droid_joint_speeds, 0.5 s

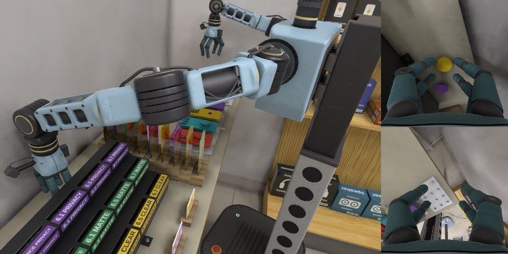R joints 74 57 -61 89 -99 106 -46, 511 -338 186, 0 0 -100, -27 -96 0, 59, tips 18 -38 131, 19 38 131, -19 38 131, -19 -37 131. L joints 94 74 -117 62 -77 70 -22, 446 591 35, 0 0 -100, 99 -14 0, 34, tips 19 25 131, 19 -25 131, -19 -25 131, -19 25 131. Torso joints 673. Base. Camera -91 840 568, 43 -73 -53, -84 -54 7

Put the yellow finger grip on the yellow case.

[0.00, 0.00, 0.00, 0.00, 0.00, 0.00, 0.00, 0.46, 0.000, 0.000, 0.000, 0.000, 0.000, 0.000, 0.000, 0.000, 0.000, 0.000, 0.000, 0.000, 0.00, 0.00, 0.00, 0.01, 0.00, 0.00, 0.01, 0.70, 0.000, 0.000, 0.000, 0.000, 0.000, 0.000, 0.000, 0.000, 0.000, 0.000, 0.000, 0.000, 0.000, 0.000, 0.000, 0.000]
